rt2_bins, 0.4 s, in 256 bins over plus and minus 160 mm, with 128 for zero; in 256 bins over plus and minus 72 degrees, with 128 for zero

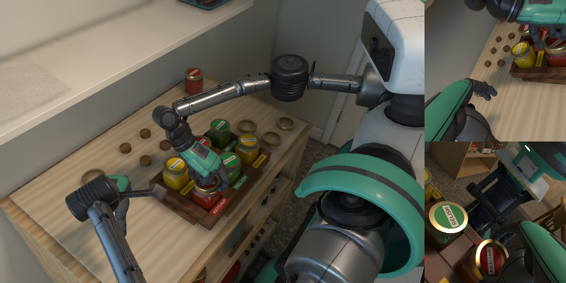R 399 112 132, -1 0 -100, -97 -26 0, 67, tips 15 7 124, 24 89 126, 6 89 125, -10 43 56, -22 41 51. L 464 339 189, 0 0 -100, -71 71 0, 90, tips 15 6 124, 24 -99 126, 6 -99 126, -10 -40 66, -22 -39 59. Base. Camera 76 574 812, 41 -60 -69, -81 -59 4

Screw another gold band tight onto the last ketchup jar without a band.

0 128 128 124 128 128 117 118 128 128 128 128 128 128 128 128 128 128 128 128 128 128 128 128 128 128 128 128 128 17 128 128 128 128 128 128 128 128 128 128 128 128 128 128 128 128 128 128
